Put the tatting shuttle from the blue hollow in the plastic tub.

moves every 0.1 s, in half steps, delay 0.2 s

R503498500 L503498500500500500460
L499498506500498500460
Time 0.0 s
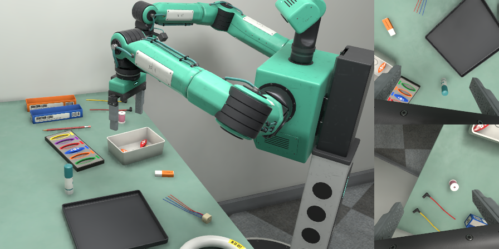C528 R471672670500600499455499411110e544629727 L473657542500600499455500411110e543615481

L494500512500494500460
L482504526500488500500
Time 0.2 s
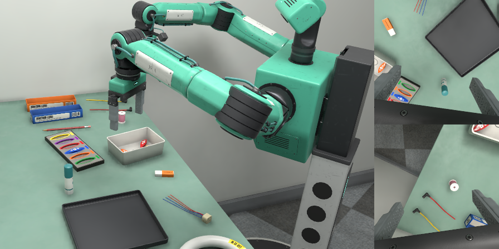C528 R471672670500600499455499411110e544629727 L473658542500600500455500411110e542614481

L470510540500480500500
L457518556500474500500
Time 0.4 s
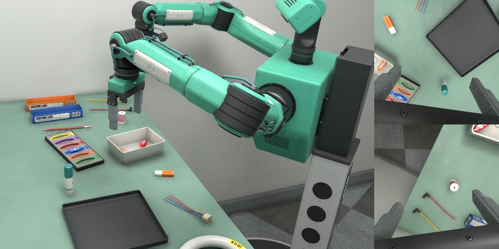C528 R471672670500600499455499411110e544629727 L471658544501600499459500409110e540613483

L447524566501468502460
L442528572501464502460
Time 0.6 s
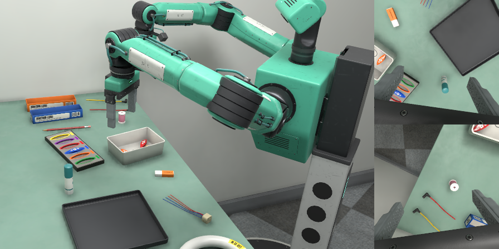C528 R471672670500600499455499411110e544629727 L466660550501600499467499406080e535609487

L440532573501462502471e437448579
L443536574500462503500
